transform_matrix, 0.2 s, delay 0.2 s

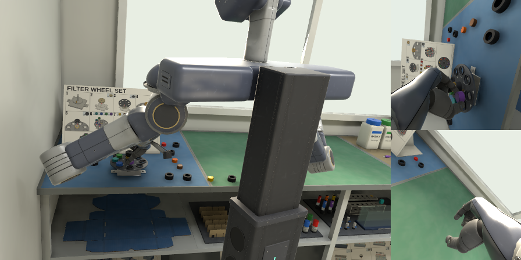R 373 -418 217, 0 0 -100, 100 0 0, 25, tips 15 19 124, 15 75 125, 6 44 74, -10 40 66, -21 39 59. L 447 170 79, 39 42 -82, -73 68 0, 11, tips 16 -28 124, 16 -62 125, 6 -45 63, -10 -43 56, -22 -42 51. Base. Camera -666 556 613, 82 -48 -32, -47 -88 11
right matrix: -0.001 1.000 0.000 0.373 1.000 0.001 0.000 -0.418 0.000 0.000 -1.000 0.217; gripper: 0.025; thumb: 0.015 0.019 0.124; index: 0.015 0.075 0.125; middle: 0.006 0.044 0.074; ring: -0.010 0.040 0.066; little: -0.021 0.039 0.059
left matrix: -0.556 -0.732 0.393 0.447 -0.599 0.681 0.421 0.170 -0.576 -0.001 -0.817 0.079; gripper: 0.011; thumb: 0.016 -0.028 0.124; index: 0.016 -0.062 0.125; middle: 0.006 -0.045 0.063; ring: -0.010 -0.043 0.056; little: -0.022 -0.042 0.051
base: 0.000 0.000 0.000

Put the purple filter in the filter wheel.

right matrix: -0.001 1.000 0.001 0.373 1.000 0.001 0.000 -0.419 0.000 0.001 -1.000 0.217; index: 0.015 0.074 0.125
left matrix: -0.556 -0.733 0.392 0.448 -0.601 0.680 0.421 0.171 -0.575 -0.002 -0.818 0.074; gripper: 0.000; thumb: 0.017 -0.041 0.121; index: 0.017 -0.050 0.121; middle: 0.006 -0.045 0.062; little: -0.021 -0.042 0.051
